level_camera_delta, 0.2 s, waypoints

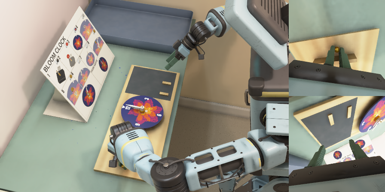R 143 1107 1208, -62 77 -16, -14 -31 -94, 69. L -47 1202 724, 0 100 0, -82 0 58, 13. Base. Camera 2031, 2 74 67, 100 -3 0

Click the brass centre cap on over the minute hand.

R500500500 L500489500500500500487 B500500500
